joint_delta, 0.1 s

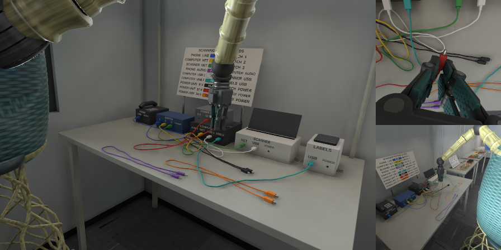R joints 127 37 28 106 -66 -49 59, 727 -288 929, 1 1 -100, -26 -96 -1, 11. Torso joints 683. Base. Camera -68 -806 1188, 73 62 -27, 66 -75 4

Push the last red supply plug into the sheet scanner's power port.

R486535506446504466374489 B500500500
